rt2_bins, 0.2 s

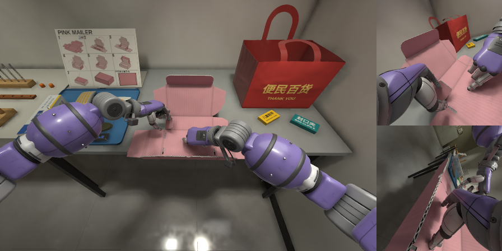R 526 -37 772, 54 -6 -84, 12 99 1, 63, tips 10 -5 124, 12 102 125, 6 44 72, -10 40 63. L 577 98 827, 4 -29 -96, -79 57 -21, 22, tips 15 -21 124, 15 -73 126, 7 -44 75, -10 -40 66. Base. Head 0 49. Camera 176 0 1265, 66 0 -75, 0 -100 0

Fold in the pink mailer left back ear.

0 128 128 128 128 128 128 128 127 127 128 127 128 128 128 128 126 128 128 126 126 136 130 122 145 143 196 128 128 128 128 129 127 128 128 128 128 128 128 128 128 128 128 128
